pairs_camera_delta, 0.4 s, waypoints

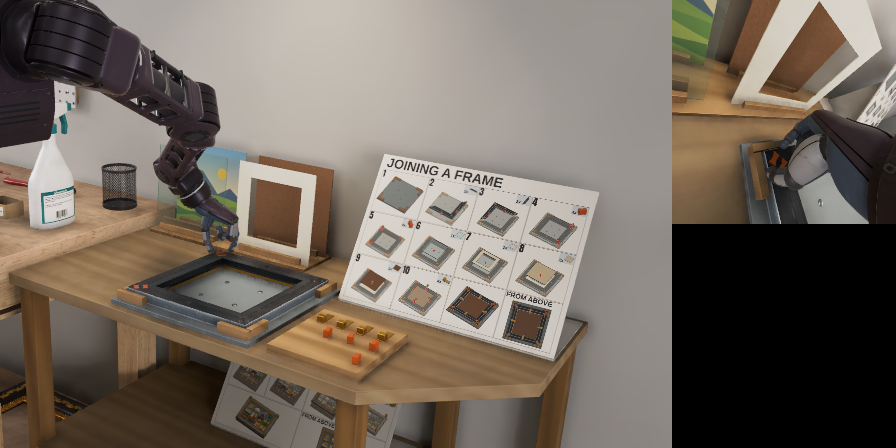R -240 48 1664, -6 95 30, 97 -1 23, 17, tips 13 19 104, 13 60 105, 5 36 61, -8 34 52, -18 33 48. Base. Camera 585, 6 -95 -29

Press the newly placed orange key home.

position x=-9 y=-9 z=-5 rotation rx=-1.3 ry=-1.5 rz=+4.3 grip=+1 thumb thumb_x=+0 thumb_y=+0 thumb_z=+0 index index_x=-1 index_y=+0 index_z=+0 middle middle_x=+1 middle_y=+0 middle_z=+1 ring ring_x=+0 ring_y=+0 ring_z=+3 little little_x=+0 little_y=+0 little_z=+1 | base forward=+0 left=+0 turn_left=+0.0
